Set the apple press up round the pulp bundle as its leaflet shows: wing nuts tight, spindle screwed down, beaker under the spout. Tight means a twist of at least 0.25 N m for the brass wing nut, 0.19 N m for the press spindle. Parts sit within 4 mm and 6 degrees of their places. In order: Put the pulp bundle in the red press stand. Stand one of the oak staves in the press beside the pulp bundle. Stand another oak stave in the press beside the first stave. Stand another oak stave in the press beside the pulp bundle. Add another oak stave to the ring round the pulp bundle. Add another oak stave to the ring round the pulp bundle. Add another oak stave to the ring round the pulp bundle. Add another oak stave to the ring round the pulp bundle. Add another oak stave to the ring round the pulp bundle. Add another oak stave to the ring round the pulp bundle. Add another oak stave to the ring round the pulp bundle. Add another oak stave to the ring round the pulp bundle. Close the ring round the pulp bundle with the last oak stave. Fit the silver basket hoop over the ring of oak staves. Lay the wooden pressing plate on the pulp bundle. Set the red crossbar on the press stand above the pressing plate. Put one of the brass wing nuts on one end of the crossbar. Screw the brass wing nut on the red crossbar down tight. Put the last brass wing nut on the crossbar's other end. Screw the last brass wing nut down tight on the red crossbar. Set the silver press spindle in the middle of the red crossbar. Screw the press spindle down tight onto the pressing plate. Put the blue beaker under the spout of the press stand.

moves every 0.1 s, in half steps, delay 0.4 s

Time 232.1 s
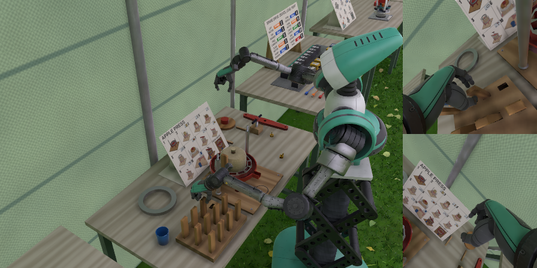C534 R522728686500600500407500537028t516518624i515577625m506543574r490540566l479539559e620716695 L491798556501600500582499442029t515475625i524431625m507432625r490459566l478460559e579747492

hold
L498500500t500496500i500503500m499503500
L496500502t500494500i500505500m499505500
Li500505500
Lt500495500i500505500m500505500
Lt500496500i500505500m500505500
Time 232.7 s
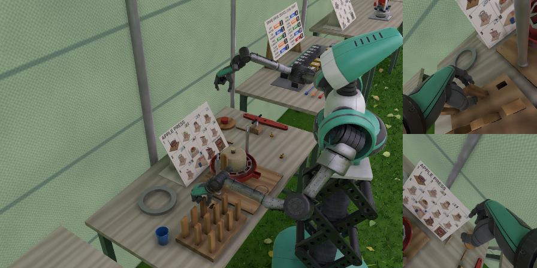C534 R522728686500600500407500537028t516518624i515577625m506543574r490540566l479539559e620716695 L491801556500600500582500442029t515475625i524431625m507432625r490459566l478460559e579748492

Lt500495500i500505500m500505500
Lt500495500i500506500m500505500
Lt499500500i500506500m500501500
Lt500495498i499502499m500502499
Lt501488496i499503498m500504498r500500498l501500498
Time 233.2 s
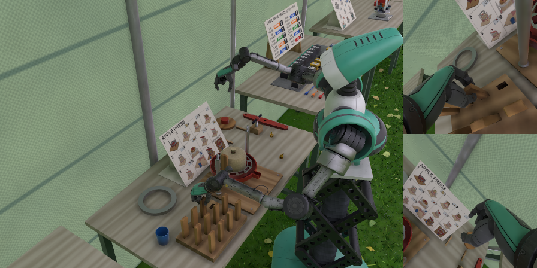C534 R522728686500600500407500537028t516518624i515577625m506543574r490540566l479539559e620716695 L491801556500600500582500442013t515468625i524439626m506439625r490459566l478460559e579748493

Lt502482494i498505497m500506497r500500497
Lm500507497l501500497
Li498508497r500500497
L500494500r500500497l500500498
L500476500l500500498e495490488
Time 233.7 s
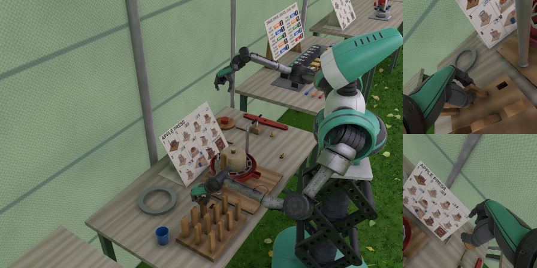C534 R522728686500600500407500537028t516518624i515577625m506543574r490540566l479539559e620716695 L491801556500600500582500442010t515466624i524441625m506441625r490459565l479460558e579748493

L500452500r500500497l500499498
L502426500500498500500
L504408506502496500500r500499497l500499498
L505392516500492500500
L510388527500486500500
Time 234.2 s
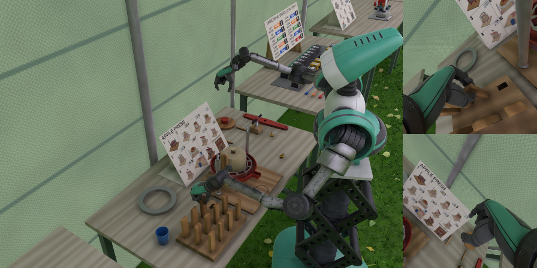C534 R522728686500600500407500537028t516518624i515577625m506543574r490540566l479539559e620716695 L490798556500600500582500442009t515465624i523441625m507441625r490460560l479460555e579748492

L515390543500478500500m499508496r499499498l500499498
L520396555500472498500
L523404569500466498500
L525416576500462500500
L526430580500460500500
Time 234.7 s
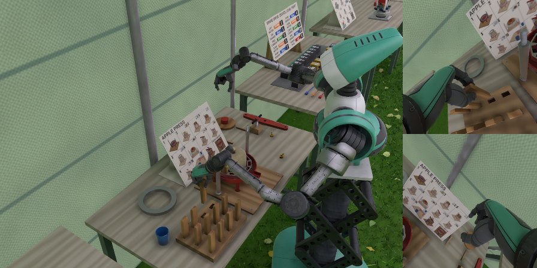C534 R522728686500600500407500537028t516518624i515577625m506543574r490540566l479539559e620716695 L492774559500600500586501449009t515465624i523441625m507441625r490459557l478459552e575743490

L528438582500460500500
L528448582500460500500
L528454582498458500500
L528460582498458498500e472466594
L528464582500460500500e472450584
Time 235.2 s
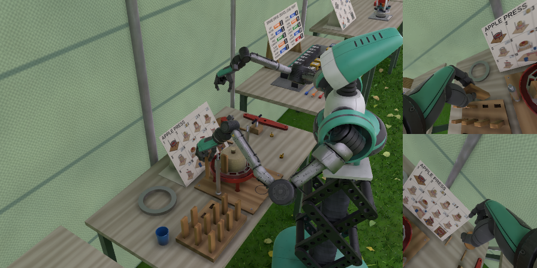C534 R522728686500600500407500537028t516518624i515577625m506543574r490540566l479539559e620716695 L498753577500600501597500478009t515465624i523441625m506441625r490458556l478458551e566741504

L528468580500460500500e473440578
L527474578500460500500e479434580
L527486576500460500500e490438581
L523504573500464500500e499448574
L518538553500474500500e501468546
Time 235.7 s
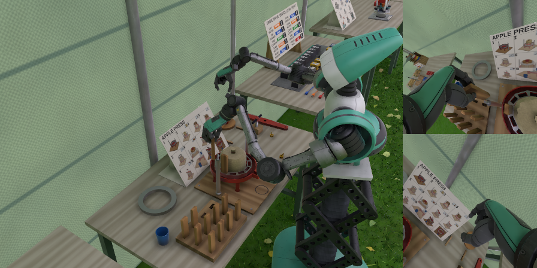C534 R522728686500600500407500537028t516518624i515577625m506543574r490540566l479539559e620716695 L505743597500600500599500513009t515465624i523441625m506441625r490458556l478458551e559734527

L510570529500486500500e499486514
L503576510502494500500e498500494
L500562500e499508492
L502536498
hold
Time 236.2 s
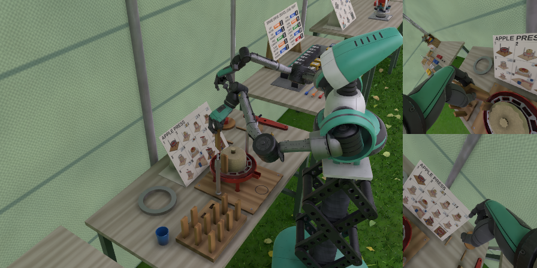C534 R522728687500600500407500537028t516518624i515577625m506543574r490540566l479539559e620716695 L511745614500600499591501541009t515465624i523441625m506441625r490458556l478458551e557720545

hold
hold
hold
L500510498500504500500
L500526498500508500500
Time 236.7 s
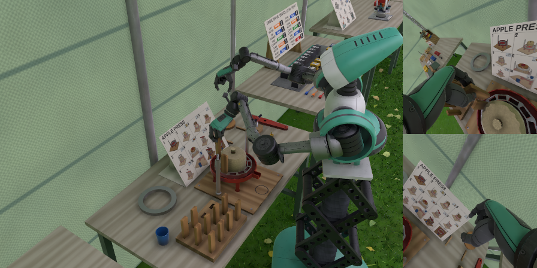C534 R522728686500600500407500537028t516518624i515577625m506543574r490540566l479539559e620716695 L511756615499600501591500542009t515465624i523441625m506441625r490458556l478458551e557721543

L500552500
L500568500
L502572500
L500560500
L500544500500500500500
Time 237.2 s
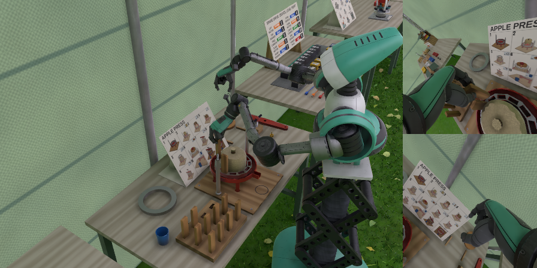C534 R522728686500600500407500537028t516518624i515577625m506543574r490540566l479539559e620716695 L511759615500600501592500539009t515465624i523441625m506441625r490458556l478458551e557722542

L502530500
L502524500
L500522498t501485495i500507498m500507497r500499500
L500524498e500504498
L500522500
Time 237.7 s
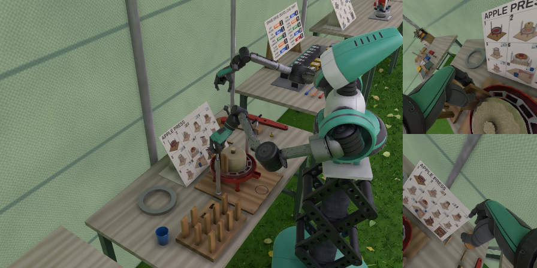C534 R522728686500600500407500537028t516518624i515577625m506543574r490540566l479539559e620716695 L511774615500600500592500539009t515465624i523441625m506441625r490458556l478458551e560729542

L500514500
hold
hold
L500502500t501489497i499505499m499505498
Lt500496499i500502499m500502499
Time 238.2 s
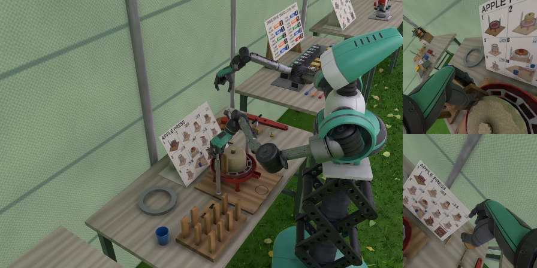C534 R522728686500600500407500537028t516518624i515577625m506543574r490540566l479539559e620716695 L511780615500600500592500539009t515465624i525441625m506441625r490457556l478458551e560730542

Lt500501500i500499500m500499500
Lt500501500i500498500
L500500500t500502500i500498500m500498500
L500494498t500502500i500497500m500497500
L500474498t500505500i500494500m500494500r500501501l500501501
L500450498t500506500i499493500m500493500r500503503
L498420496500502500500r500502506l501502505
L495404488500506500500r500501504l501501503
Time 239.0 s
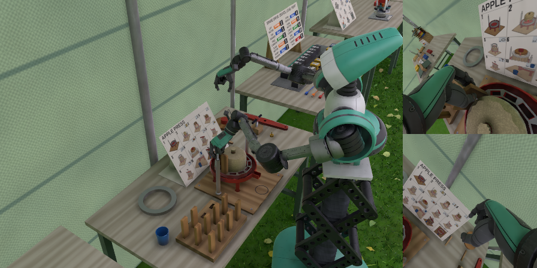C534 R522728686500600500407500537028t516518624i515577625m506543574r490540566l479539559e620716695 L511780615500600500592500539013t515468625i525439626m506440625r490457556l478458551e561731542

L486410465500514500500r500500503l501501506e473466454
L476430438500524500500r500500502
L466464412498532498500r500500502l500501504
L461492402500538498500r500500502l500500502
L461516400500540498500r500500502
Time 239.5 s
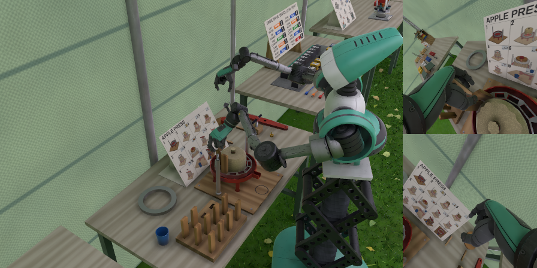C534 R522728686500600500407500537028t516518624i515577625m506543574r490540566l479539559e620716695 L510766614500600501593500538027t515474625i524432626m506432625r490460561l479460555e558727540

L461528400500540500500r500500502
L461534402500538500500r500500502e522500388
L461536400500538500500e529494394
L463536400500538500500e533492403
L461536400500538500500e536492413
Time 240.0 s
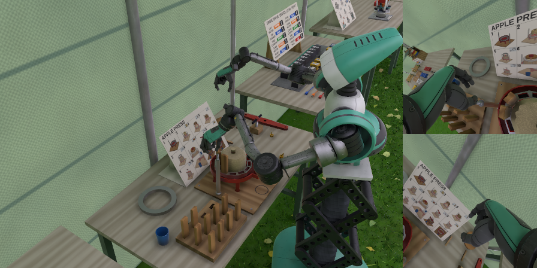C534 R522728686500600500407500537028t516518624i515577625m506543574r490540566l479539559e620716695 L502759594500600500599500511027t515474625i524432626m506432625r490460564l478461559e555724516

L461536402500538500500e535490425
L461538402500538500500
L461544404500538500500
L464554408502536500500
L468568420502530500500
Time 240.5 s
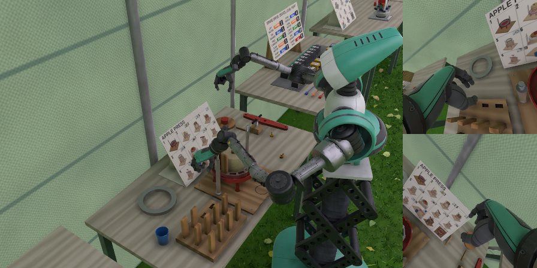C534 R522728686500600500407500537028t516518624i515577625m506543574r490540566l479539559e620716695 L492767569500600500597500478027t515474625i524432626m506432625r490460566l478461560e562723491

L476582436500524500500
L485590463500516500500
L495588484
L500574496
L502554500
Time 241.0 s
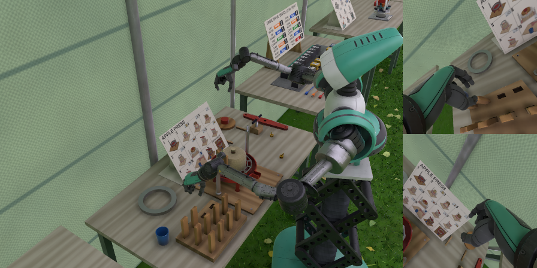C534 R522728686500600500407500537028t516518624i515577625m506543574r490540566l479539559e620716695 L483780546501600500586500449027t515474625i524432626m506432625r490460566l478461560e568723479

L500530500
hold
hold
hold
hold
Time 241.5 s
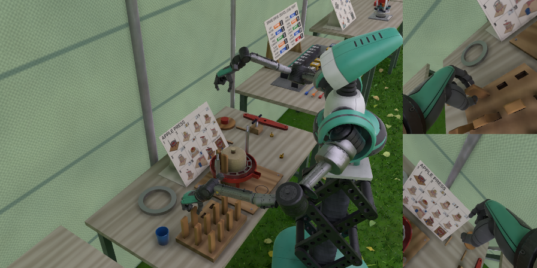C534 R522728686500600500407500537028t516518624i515577625m506543574r490540566l479539559e620716695 L481799541501600500582499443027t515474625i524432626m506432625r490460566l478461560e569729483

R513500519 Lt500497500i500503500m500502500
R527500540 L498498500t500494500i500506500m500505500
R543500567
R554500583 L500498502t500495500i500506500m500505500
R561500594 Lt500495500i500506500m500505500
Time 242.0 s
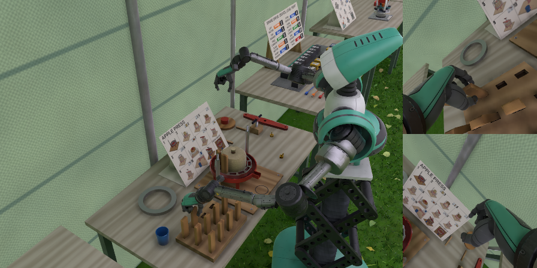C534 R522728686500600500407500537028t516518624i515577625m506543574r490540566l479539559e620716695 L481801541501600500582500443027t515474625i524432626m506432625r490460566l478461560e569730484

R561500596 Lt500495500i500506500m500505500
R561500596 L500500500t500495500m500505500
R559500594 Lt500497499i500502499m500501500
R558500592 Lt501492497i499504498m500502498r500500499l500500499
R556500588 Lt501486495i498507497m499505497r500500497l501500497
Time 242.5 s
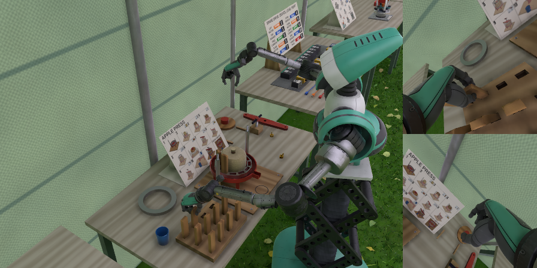C534 R534728705500600500407500537028t516518624i515577625m506543574r490540566l479539559e633713700 L481801541501600500582500443012t515467625i524440626m506439625r490460566l478461560e569730484

R547498573 Lt502483494i498509497m499507497
R534498552 Lr500500497
R518500527 Lt502485495r500500497l501500498
L500496500l500500498
L500478500r500500497l500500498
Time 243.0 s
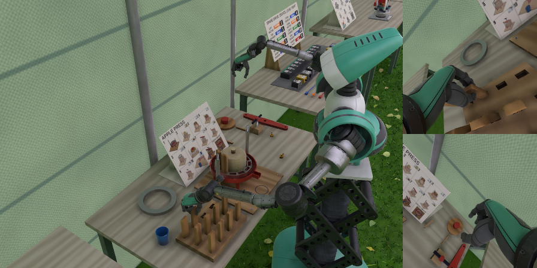C534 R547728726500600500407500537028t516518624i515577625m506543574r490540566l479539559e650703703 L481801541501600500582500443010t515466624i524442626m506440625r490460565l479461559e569730484

L500454500r500500497l500500498e497478486
R500498500 L500430504e497468480
L505414512500498500500r500499498l500499498
L512406531500494500500
L518406551500492500500
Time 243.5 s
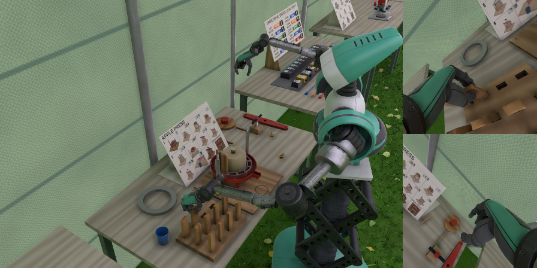C534 R551728733500600500407500537028t516518624i515577625m506543574r490540566l479539559e653699703 L481798541500600500582500443009t515465624i524442626m506441625r490460560l479460555e569729483

L523418573500488500500r500499499l500499498
L528428584500486498500
L531438594500484498500
L531442596500484500500r499499499
L533446596498482500500
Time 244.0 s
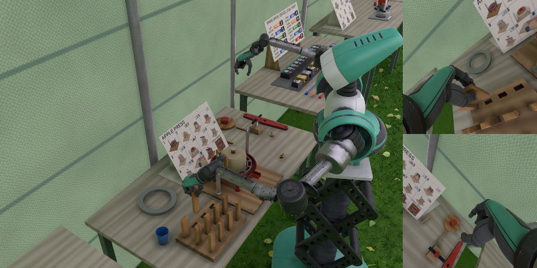C534 R551728733500600500407500537028t516518624i515577625m506543574r490540566l479539559e653700703 L483777548500600500585500447009t515465624i524442626m506441625r490459558l478459552e568722480

L533444596498482500500e466490560
L533444596500484500500e464486567
L531444596500484500500e467486574
L533446596500484500500e470488582
L531444598500482500500e472482588
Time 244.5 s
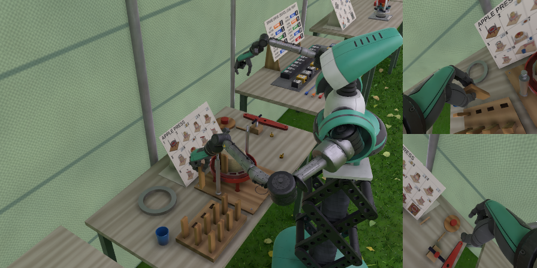C534 R551728733500600500407500537028t516518624i515577625m506543574r490540566l479539559e653700703 L491762572500600500592500460009t515465624i524442626m506441625r490458556l478459551e562722489

L533446596500482500500e474476594
L533446596500484500500
L533448598500484502500
L531454598500484502500
L530478592500484500500
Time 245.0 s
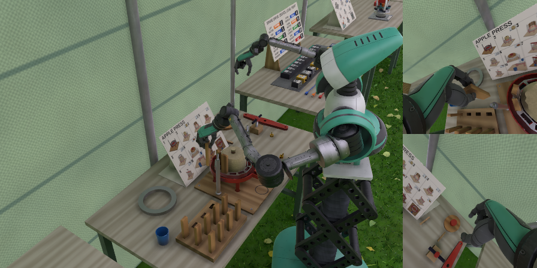C534 R551728733500600500407500537028t516518624i515577625m506543574r490540566l479539559e653699703 L499749596500600500596500474009t515465624i524442626m506441625r490458556l478459551e554718508

L528508580500486500500
L520550553500490500500
L510578525e509524519
L502582506500498500500e508530499
L500562500
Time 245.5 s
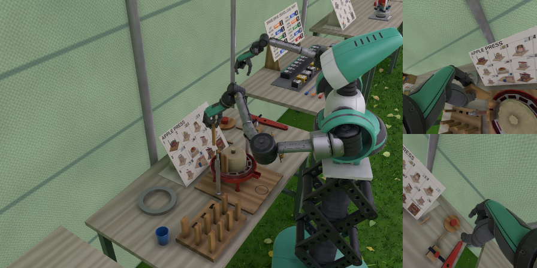C534 R551728733500600500407500537028t516518624i515577625m506543574r490540566l479539559e653699703 L507739620500600500599500488009t515465624i524442626m506441625r490458556l478459551e551712533

L500534498
hold
hold
hold
hold
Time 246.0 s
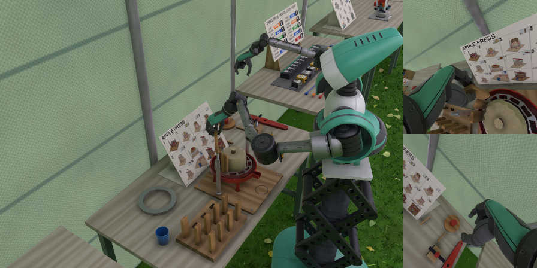C534 R551728733500600500407500537028t516518624i515577625m506543574r490540566l479539559e653700703 L509755625500600500600500491009t515465624i524442626m506441625r490458556l478459551e554717540

L502512502500498500500
L502526504500494500500
L504550504
L502564502
L500568500
L500558500
